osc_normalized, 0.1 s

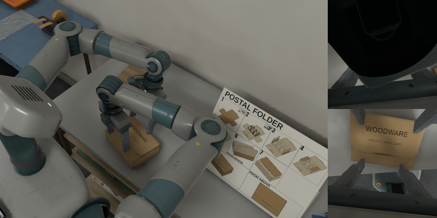R 394 176 83, -1 0 -100, -11 -99 0, 93. L 497 165 105, -32 3 -95, 11 99 0, 96. Base. Camera -34 -535 1167, 45 49 -75, 73 -69 -1

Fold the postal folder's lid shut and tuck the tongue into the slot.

[-0.045, 0.004, 0.082, 0.000, 0.000, 0.000, -0.57, 0.052, -0.004, 0.044, 0.001, -0.043, 0.000, -0.56, 0.000, 0.000, 0.000]
